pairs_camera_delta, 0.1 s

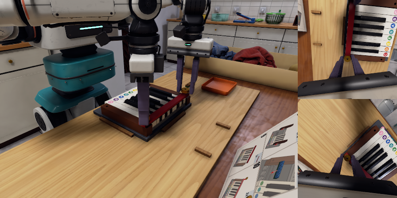R -12 43 479, 0 89 46, 3 -46 89, 32. L 124 -35 627, 0 88 47, -91 -20 38, 32. Base. Camera 1145, 0 -89 -46

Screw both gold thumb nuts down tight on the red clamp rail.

R: position x=-1 y=+0 z=-1 rotation rx=+0.0 ry=+0.1 rz=+0.0 | L: position x=+1 y=+1 z=-2 rotation rx=+0.0 ry=+0.1 rz=+0.0
